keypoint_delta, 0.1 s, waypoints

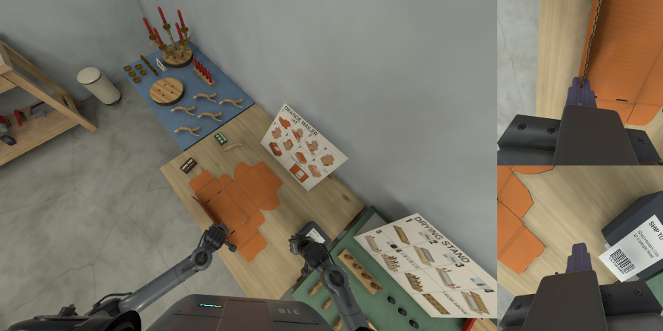R 210 848 -40, -9 98 20, 99 7 13, 0. L -144 893 -2, -8 99 13, 76 -3 66, 3. Base. Camera 966, 0 93 36, 100 0 0

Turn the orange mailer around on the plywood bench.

R499501500497499501506499502 L514500495494500496503500500 B500500500
